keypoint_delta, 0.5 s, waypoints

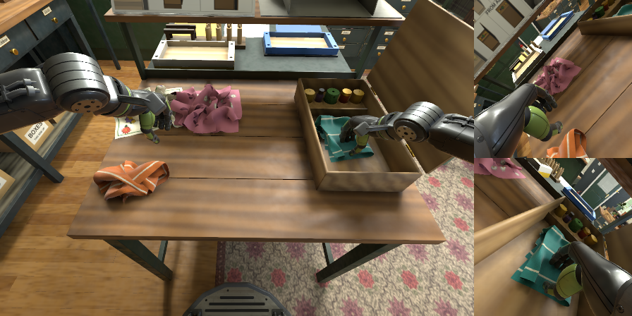R 344 499 440, 0 100 2, -14 -2 99, 36, tips 15 21 125, 21 72 125, 4 72 125, -12 73 122, -28 74 109. L -179 376 370, 0 100 1, -27 1 -96, 29, tips 15 -25 124, 21 -69 125, 4 -69 125, -13 -69 122, -27 -71 109. Base. Head 0 52. Camera 522, 1 79 61, 100 -1 0

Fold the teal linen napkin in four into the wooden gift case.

R500506500498500507500501493t500506500i500495500m500495500r500495500l500495500 L500500500499500496501500504t500501500i500499501m500501500r501500500l500500500 B500500500
